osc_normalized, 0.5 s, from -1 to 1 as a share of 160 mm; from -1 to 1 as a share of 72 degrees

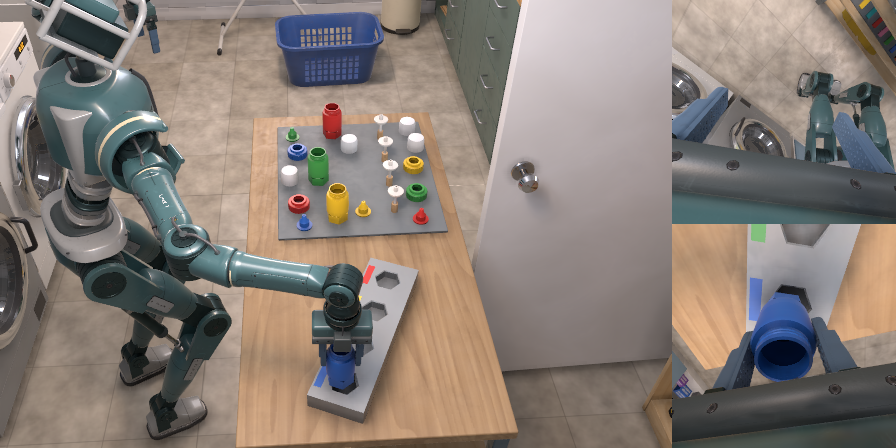R 201 -773 921, -2 -1 -100, 85 -53 -2, 56. L 286 366 1077, 1 0 -100, 0 -100 0, 110. Base. Camera -242 -1437 2017, 40 62 -68, 84 -55 0

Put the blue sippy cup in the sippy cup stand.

[0.042, -0.022, -0.112, 0.008, -0.013, -0.008, 0.08, 0.000, 0.000, 0.000, 0.000, 0.000, 0.000, -1.00, 0.000, 0.000, 0.000]
